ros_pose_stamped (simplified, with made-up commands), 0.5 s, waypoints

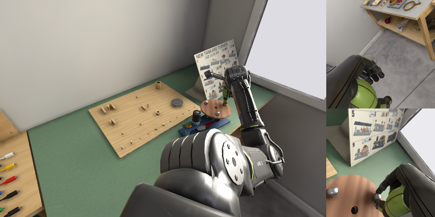R -25 -753 125, -2 -1 -100, -15 -99 1, 3, tips 11 33 123, 16 56 124, 7 45 63, -10 43 56, -22 42 51. L 221 533 284, 1 0 -100, -71 -71 -1, 41, tips 15 -19 124, 21 -75 125, 4 -75 125, -13 -75 121, -28 -76 109. Base. Head -70 40. Camera 46 -79 592, 26 -72 -64, -94 -34 0
right_pose: {position: {x: -0.0251, y: -0.7529, z: 0.1246}, orientation: {x: 0.997, y: -0.074, z: -0.008, w: 0.004}}
right_gripper: {position: 0.0027}
right_thumb: {thumb_x: 0.0108, thumb_y: 0.0326, thumb_z: 0.1231}
right_index: {index_x: 0.0163, index_y: 0.0557, index_z: 0.1244}
right_middle: {middle_x: 0.0069, middle_y: 0.0449, middle_z: 0.0631}
right_ring: {ring_x: -0.0098, ring_y: 0.0430, ring_z: 0.0561}
right_little: {little_x: -0.0219, little_y: 0.0416, little_z: 0.0510}
left_pose: {position: {x: 0.2208, y: 0.5332, z: 0.2839}, orientation: {x: -0.924, y: 0.383, z: -0.002, w: 0.003}}
left_gripper: {position: 0.0405}
left_thumb: {thumb_x: 0.0152, thumb_y: -0.0191, thumb_z: 0.1241}
left_index: {index_x: 0.0208, index_y: -0.0746, index_z: 0.1252}
left_middle: {middle_x: 0.0039, middle_y: -0.0747, middle_z: 0.1247}
left_ring: {ring_x: -0.0127, ring_y: -0.0748, ring_z: 0.1214}
left_little: {little_x: -0.0280, little_y: -0.0765, little_z: 0.1090}
base: {forward: 0.0000, left: 0.0000, turn_left: 0.000}
head: {pan: -1.220, tilt: 0.698}

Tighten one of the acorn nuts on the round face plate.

right_pose: {position: {x: -0.0245, y: -0.7543, z: 0.1224}, orientation: {x: 0.999, y: 0.053, z: -0.007, w: 0.003}}
right_gripper: {position: 0.0000}
right_thumb: {thumb_x: 0.0147, thumb_y: 0.0380, thumb_z: 0.1249}
right_index: {index_x: 0.0161, index_y: 0.0536, index_z: 0.1259}
right_middle: {middle_x: 0.0059, middle_y: 0.0438, middle_z: 0.0743}
right_ring: {ring_x: -0.0098, ring_y: 0.0399, ring_z: 0.0656}
right_little: {little_x: -0.0209, little_y: 0.0386, little_z: 0.0599}
left_pose: {position: {x: 0.2210, y: 0.5322, z: 0.2844}, orientation: {x: -0.924, y: 0.383, z: -0.002, w: 0.003}}
left_gripper: {position: 0.0404}
left_thumb: {thumb_x: 0.0152, thumb_y: -0.0192, thumb_z: 0.1241}
left_index: {index_x: 0.0211, index_y: -0.0748, index_z: 0.1250}
left_ring: {ring_x: -0.0125, ring_y: -0.0746, ring_z: 0.1211}
left_little: {little_x: -0.0279, little_y: -0.0765, little_z: 0.1090}
base: {forward: 0.0001, left: 0.0000, turn_left: 0.000}
